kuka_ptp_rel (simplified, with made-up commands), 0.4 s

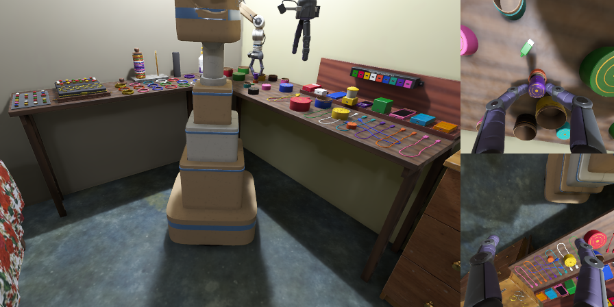R joints 130 53 -123 129 -76 17 71, 307 -338 1035, 0 0 -100, 0 100 0, 126, tips 0 -74 146, 0 74 147. L joints 46 78 -79 97 -55 -11 61, 256 508 792, 2 -2 -100, -74 68 -3, 25, tips 0 21 146, 0 -21 147. Torso joints 552. Base. Camera 82 -1216 1142, 1 87 -49, 100 1 3

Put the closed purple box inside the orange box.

L: PTP_REL {A1 -1.60, A2 -1.83, A3 -0.75, A4 -2.78, A5 2.51, A6 -0.08, A7 -1.38}
L: GRIP(10.4)
